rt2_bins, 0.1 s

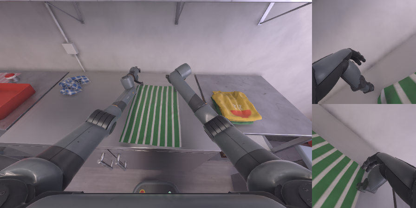R 756 -149 39, -2 -1 -100, 100 -9 -2, 47, tips 16 15 124, 26 78 124, 6 79 124, -15 79 121. L 873 152 57, 60 -4 -80, -80 7 -60, 75, tips 17 -1 123, 28 -93 125, 6 -93 124, -17 -93 121. Base. Head 0 49. Camera 129 0 554, 66 0 -75, 0 -100 0

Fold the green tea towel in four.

0 128 128 128 128 128 128 129 128 128 128 128 128 128 128 128 128 128 128 128 128 127 127 127 129 127 56 128 128 128 128 128 128 128 128 128 128 128 128 128 128 128 128 128
